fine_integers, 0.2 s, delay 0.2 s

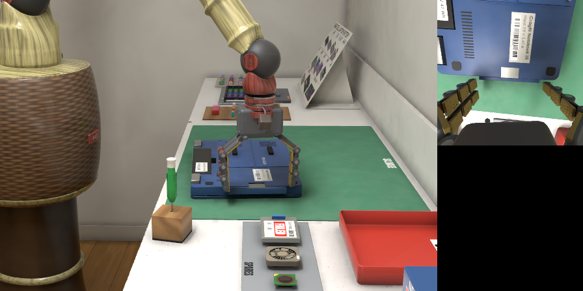R 697 -236 34, 0 0 -100, 93 36 0, 132. Base. Camera 939 -1522 511, -24 93 -28, 97 25 -1
69713,-23605,3398,-17788,-25852,-10,13196,0,0,0

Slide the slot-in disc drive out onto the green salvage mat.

69708,-23613,1733,-17801,-25870,-10,13199,-4,5,0
